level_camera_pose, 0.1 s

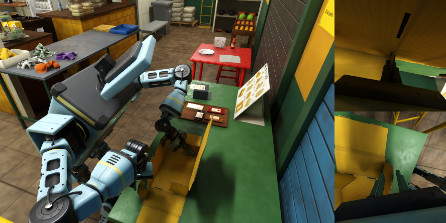R -106 742 518, 0 100 -1, -99 0 -11, 32. L 135 779 753, 73 63 -26, 34 0 94, 3. Base. Camera 810, 1 57 82, 100 -1 0
R474686379500600499401500489032 L534695438573563474534500594003 B500500500

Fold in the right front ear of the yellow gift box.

R479686382500600499404500471032 L534696438573564474534499594000
